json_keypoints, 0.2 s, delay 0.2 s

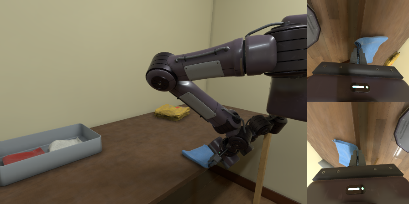R 316 -66 819, 57 20 -80, -82 1 -58, 4. L 317 37 820, 57 -22 -80, 82 0 58, 5. Base. Camera -51 747 1271, 70 -68 -25, -69 -72 2
{"right": {"points": [247.6, -90.2, 915.2, 325.5, -65.8, 826.4, 305.9, -65.5, 812.6]}, "left": {"points": [249.2, 63.1, 915.4, 327.2, 37.3, 827.1, 307.0, 37.3, 812.7]}, "base": [0.0, 0.0, 0.000]}

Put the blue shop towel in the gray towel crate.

{"right": {"points": [245.1, -90.0, 913.1, 328.7, -66.2, 828.1, 296.7, -65.9, 805.7]}, "left": {"points": [250.0, 63.1, 914.2, 325.3, 37.3, 823.8, 308.9, 37.3, 812.4]}}
